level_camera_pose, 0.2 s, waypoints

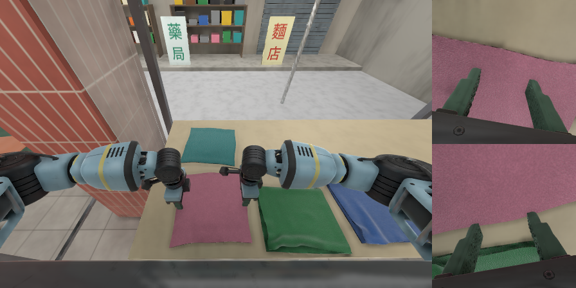R 108 537 259, 0 100 0, 0 0 100, 56. L -132 537 248, 0 100 -1, 0 1 100, 56. Base. Head 0 45. Camera 1397, 0 71 71, 100 0 0
R527634315500600500500500600056 L467634312500600499500501600056 B500500500 E500500

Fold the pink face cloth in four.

R527640314500600500498500600056 L467639312500600499499501600056 E499500
